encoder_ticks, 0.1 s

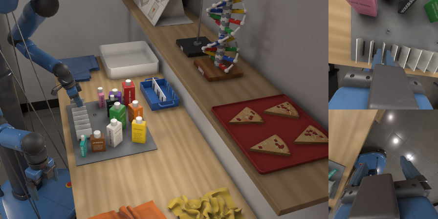R joints 13 4 110 0 -115 -13, 439 -299 152, 0 0 -100, 0 -100 0, 94. L joints -7 -55 136 -14 -71 56, 157 258 97, 20 21 -96, 71 -70 0, 14. Torso joints 732. Base. Camera 1168 -848 1133, -33 73 -59, 90 44 4
2196,2097,3302,2048,745,1899,94,1965,1420,3593,1884,1243,2687,14,732,0,0,2048

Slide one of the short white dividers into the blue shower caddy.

2196,2097,3302,2048,745,1899,94,1965,1421,3594,1885,1241,2685,14,732,0,0,2048
